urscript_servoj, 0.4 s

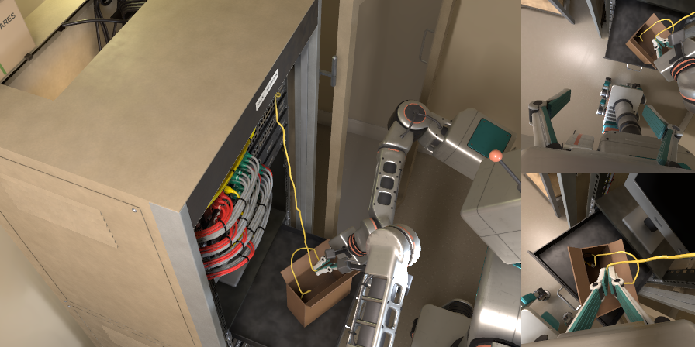R joints 115 7 -100 109 98 -93 -108, 548 56 235, 50 11 -86, 77 -50 39, 3. L joints 133 45 -75 119 -102 141 -150, 358 218 468, 0 0 -100, 0 -100 0, 144. Torso joints 210. Camera 319 782 1645, 29 -54 -79, -91 -41 -6
servoj([2.0000, 0.1243, -1.7483, 1.8951, 1.7141, -1.6168, -1.8921]) # right
rq_move(250) # right
servoj([2.3296, 0.7866, -1.3057, 2.0737, -1.7786, 2.4632, -2.6137]) # left
rq_move(0) # left
set_torso([0.210])

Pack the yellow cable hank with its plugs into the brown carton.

servoj([1.8264, 0.1127, -1.7225, 1.6447, 1.8833, -1.5522, -2.1793]) # right
rq_move(255) # right
